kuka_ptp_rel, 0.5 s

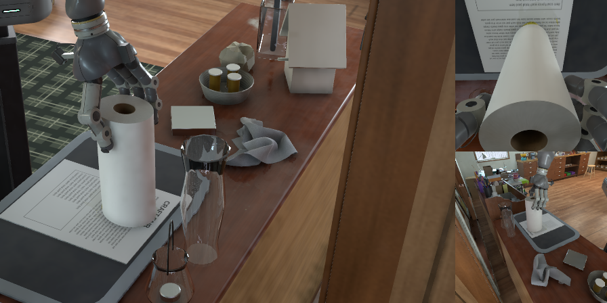R joints -10 26 12 112 -2 30 -124, 587 229 206, 22 22 -95, -66 75 2, 84, tips 0 -56 176, 30 46 178, 0 52 178, -30 45 178. Torso joints 839. Camera 1683 -25 916, -76 32 -56, 35 93 5

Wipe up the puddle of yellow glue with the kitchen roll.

PTP_REL {A1 0.02, A2 -0.04, A3 0.05, A4 0.30, A5 0.07, A6 -0.28, A7 0.09}
GRIP(69.5)
